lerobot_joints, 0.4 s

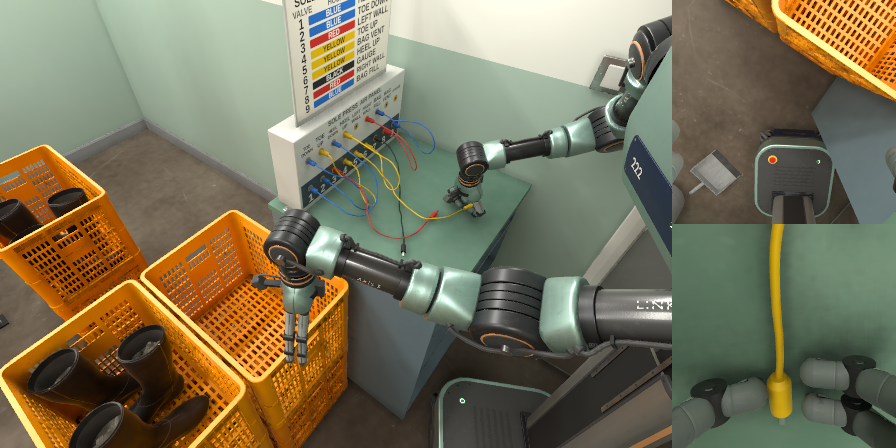R joints -25 36 103 20 -87 59, 248 -463 2, -17 -26 -95, 66 -75 9, 18, tips 0 -18 129, 12 17 130, -12 17 131. L joints 43 -17 55 -12 -99 100, 615 83 163, 0 0 -100, 0 -100 0, 126, tips 0 75 145, 12 -74 147, -12 -74 147. Torso joints 889. Base. Camera 480 444 823, 13 -68 -72, -98 -17 -2
{"right_j1.pos": -25.4, "right_j2.pos": 36.1, "right_j3.pos": 102.8, "right_j4.pos": 19.9, "right_j5.pos": -86.9, "right_j6.pos": 59.5, "right_grip.pos": 14, "right_thumb_x.pos": 0.0, "right_thumb_y.pos": -18.0, "right_thumb_z.pos": 129.4, "right_index_x.pos": 11.5, "right_index_y.pos": 16.9, "right_index_z.pos": 129.8, "right_middle_x.pos": -11.5, "right_middle_y.pos": 17.2, "right_middle_z.pos": 130.6, "left_j1.pos": 43.5, "left_j2.pos": -16.9, "left_j3.pos": 54.9, "left_j4.pos": -12.4, "left_j5.pos": -99.5, "left_j6.pos": 99.9, "left_grip.pos": 100, "left_thumb_x.pos": 0.0, "left_thumb_y.pos": 75.1, "left_thumb_z.pos": 145.4, "left_index_x.pos": 11.5, "left_index_y.pos": -74.1, "left_index_z.pos": 146.5, "left_middle_x.pos": -11.5, "left_middle_y.pos": -74.1, "left_middle_z.pos": 146.5, "t1.pos": 888.7, "forward.pos": 0.0, "left.pos": 0.0, "turn_left.pos": 0.0}

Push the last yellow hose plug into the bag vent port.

{"right_j1.pos": -25.3, "right_j2.pos": 35.9, "right_j3.pos": 102.6, "right_j4.pos": 19.8, "right_j5.pos": -86.7, "right_j6.pos": 59.3, "right_grip.pos": 11, "right_thumb_x.pos": 0.0, "right_thumb_y.pos": -13.9, "right_thumb_z.pos": 129.3, "right_index_x.pos": 11.5, "right_index_y.pos": 13.9, "right_index_z.pos": 130.7, "right_middle_x.pos": -11.5, "right_middle_y.pos": 13.2, "right_middle_z.pos": 130.6, "left_j1.pos": 43.6, "left_j2.pos": -17.0, "left_j3.pos": 54.7, "left_j4.pos": -12.4, "left_j5.pos": -99.4, "left_j6.pos": 99.9, "left_grip.pos": 100, "left_thumb_x.pos": 0.0, "left_thumb_y.pos": 75.2, "left_thumb_z.pos": 145.4, "left_index_x.pos": 11.5, "left_index_y.pos": -74.1, "left_index_z.pos": 146.5, "left_middle_x.pos": -11.5, "left_middle_y.pos": -74.1, "left_middle_z.pos": 146.5, "t1.pos": 888.5, "forward.pos": 0.1, "left.pos": 0.0, "turn_left.pos": 0.0}
